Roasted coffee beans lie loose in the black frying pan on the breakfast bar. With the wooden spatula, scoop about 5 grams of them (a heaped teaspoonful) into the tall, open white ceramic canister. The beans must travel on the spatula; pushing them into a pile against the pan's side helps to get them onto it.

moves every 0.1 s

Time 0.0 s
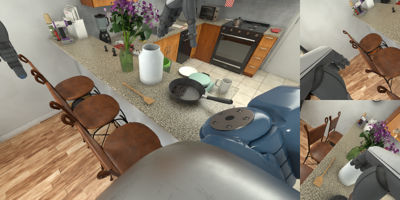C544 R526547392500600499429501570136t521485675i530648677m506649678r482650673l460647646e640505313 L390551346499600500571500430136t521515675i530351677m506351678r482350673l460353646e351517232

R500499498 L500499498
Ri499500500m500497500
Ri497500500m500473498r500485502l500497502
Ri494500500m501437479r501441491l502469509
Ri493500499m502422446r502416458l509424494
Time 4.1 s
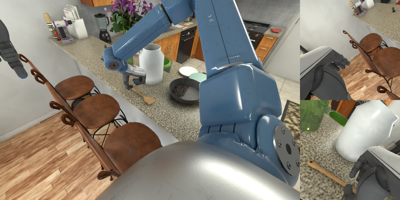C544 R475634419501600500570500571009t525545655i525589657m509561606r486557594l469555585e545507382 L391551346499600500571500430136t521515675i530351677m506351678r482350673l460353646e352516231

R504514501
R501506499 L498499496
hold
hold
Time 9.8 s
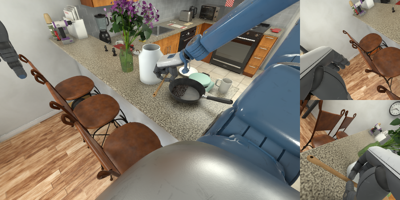C544 R523614412499598519411490545000t524555654i526581656m509564589r485561580l469559572e609480334 L391550346500600500571500430136t521515675i530351677m506351678r482350673l460353646e351517232

R541495475488478505500
R542496472486479506500
R543498470484480506500
R541499469482482506500
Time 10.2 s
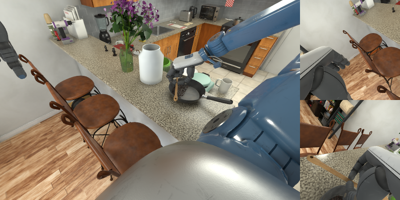C544 R539613400487599500402487518000t524555654i526581656m509564589r485561580l469559572e624489325 L390550346500600500571500430136t521515675i530351677m506351678r482350673l460353646e351517232

R539500469481483506500
R538500470481483504500
R535500473482484503500
R529500476484487501500
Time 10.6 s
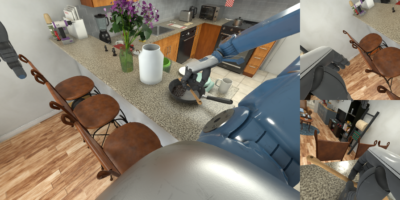C544 R555613386482595473402480498000t524555654i526581656m509564589r485561580l469559572e626494327 L390551346499600500571500430136t521515675i530351677m506351678r482350673l460353646e351517232

R521500482488490500500
R513499487491494499500
R507499492494496499500
hold
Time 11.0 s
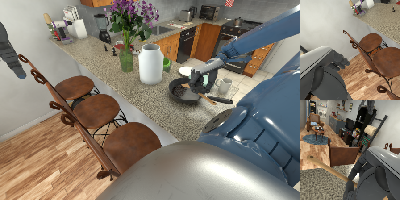C544 R562613379484590460403479491000t524555654i526581656m509564589r485561580l469559572e625495331 L390551346499600500571500430136t521515675i530351677m506351678r482350673l460353646e351517232

hold
hold
hold
hold
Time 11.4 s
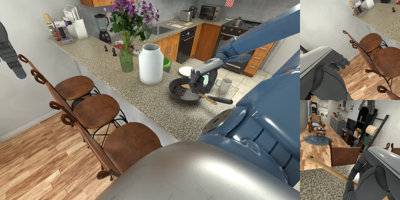C544 R562613379485590459403479490000t524555654i526581656m509564589r485561580l469559572e625496332 L390551346499600500571500430136t521515675i530351677m506351678r482350673l460353646e351517232

hold
R499499499
hold
R499499498
Rt503512494i503488492r500501499
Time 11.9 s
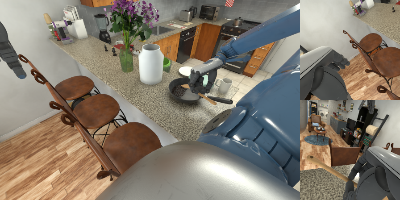C544 R562613379485590459403479490000t524555654i526581656m509564589r485561580l469559572e625496332 L390551346499600500571500430136t521515675i530351677m506351678r482350673l460353646e351517232

hold
hold
R501501499499500500500
R502504500498500499500
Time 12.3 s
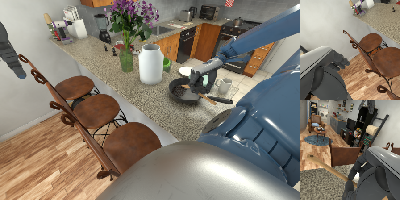C544 R562614380485590458403479490000t526555654i527580656m509564589r486561579l469559572e625496332 L390551346499600500571500430136t521515675i530351677m506351678r482350673l460353646e351517232

R504509501496499499500
R505514501495498498500
R506517502493497498500
R506517503493497497500
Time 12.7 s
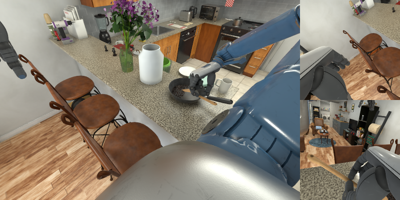C544 R564619380488587452402481489000t526555654i527580656m509564589r486561579l469559572e624501339 L390551346499600500571500430136t521515675i530351677m506351678r482350673l460353646e351517232

R506518506495498498500
R504519508497498498500
R499515516500498499500
R494509524504499500500
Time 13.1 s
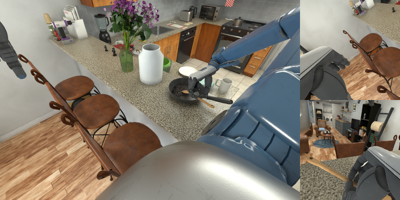C544 R565627386491584447402482487000t526555654i527580656m509564589r486561579l469559572e622510347 L390550346499600500571500430136t521515675i530351677m506351678r482350673l460353646e351517232

R492507528508500502500
R492509527510500502500e504522508
R494510521510500502500e504518505
R495509514510500503500
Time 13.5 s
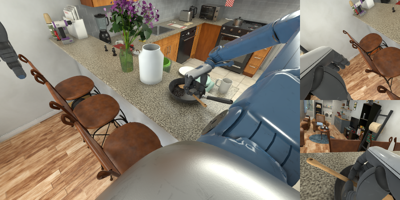C544 R562631397489590457403481485000t526555654i527580656m509564589r486561579l469559572e623517349 L390551346499600500571500430136t521515675i530351677m506351678r482350673l460353646e351517231

R498505505509500503500
R500501498507500502500
R501497497507501501500
R500497497507501501500
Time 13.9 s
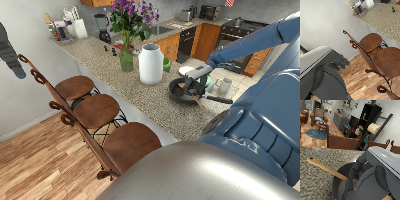C544 R562633399486593467403480483000t526555654i527580656m509564589r486561579l469559572e625515347 L390550346499600500571500430136t521515675i530351677m506351678r482350673l460353646e351517231

R500495499506500502500
R499496499506500502500
R500496500507500502500
R500495499508500502500
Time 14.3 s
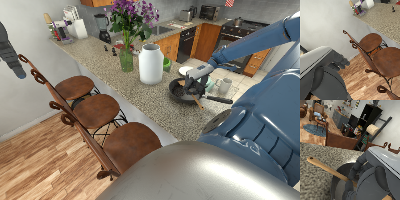C544 R561632400484596476404479481000t526555654i527580656m509564589r486561579l469559572e626512344 L390550346499600500571500430136t521515675i530351677m506351678r482350673l460353646e351517231

R501493497508500503500
R502492494507500502500
R502491492507499502500
R502491491507499502500
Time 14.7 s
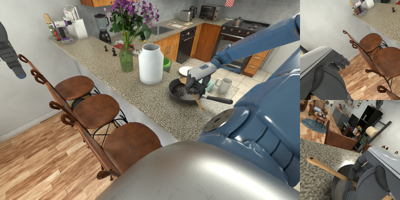C544 R562630399481597485405478479000t526555654i527580656m509564589r486561579l469559572e628508338 L390550346500600500571500430136t521515675i530351677m506351678r482350673l460353646e351517232

R503489489507499503500
R505488488506500502500
R505487486506500502500
R504487485505499502500
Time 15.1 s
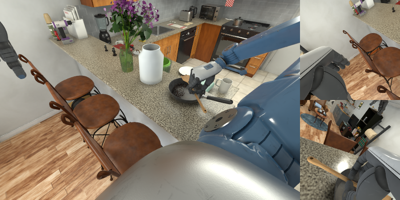C544 R563625395478597495406477476000t526555654i527580656m509564589r486561579l469559572e631504330 L390550346500600500571500430136t521515675i530351677m506351678r482350673l460353646e351517232

R503488487503499501500
R503491490502500501500
R501495494
hold
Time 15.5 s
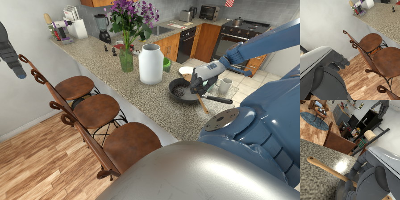C544 R564622392477597498406477475000t526555654i527580656m509564589r486561579l469559572e632501325 L390550346499600500571500430136t521515675i530351677m506351678r482350673l460353646e351517232

hold
hold
hold
hold
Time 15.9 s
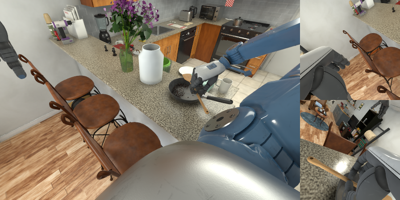C544 R564622392477597497406477475000t526555654i527580656m509564589r486561579l469559572e632501325 L390550346499600500571500430136t521515675i530351677m506351678r482350673l460353646e351517232

R501497498
R501497498i501489494
R501498498
hold
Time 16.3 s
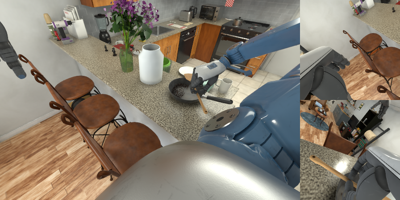C544 R564622392477597497406477475000t526555654i526580656m509564589r486561579l469559572e632500325 L390550346499600500571500430136t521515675i530351677m506351678r482350673l460353646e351517232

hold
hold
hold
hold
R501498496499499499500
